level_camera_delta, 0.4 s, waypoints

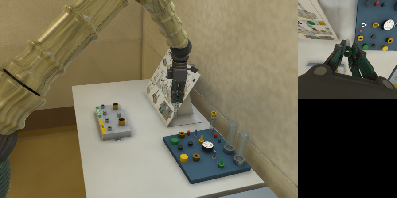R 142 555 1120, 1 100 0, 4 0 -100, 18. Base. Camera 743, 1 45 89, 100 -3 0

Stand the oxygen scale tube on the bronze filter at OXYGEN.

R370492567500501500496 B500500500
